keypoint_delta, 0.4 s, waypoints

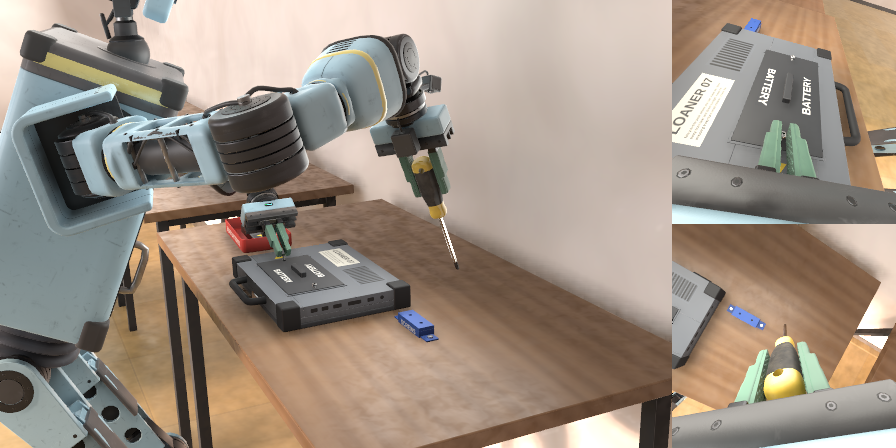R 132 301 1225, 30 93 19, 88 -19 -43, 33. L -134 515 1610, 31 54 -78, -93 -1 -38, 8. Base. Camera 584, -1 28 96, 100 5 0

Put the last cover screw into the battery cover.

R500500500529493486471506514 L500505500504501502496500498 B500500500
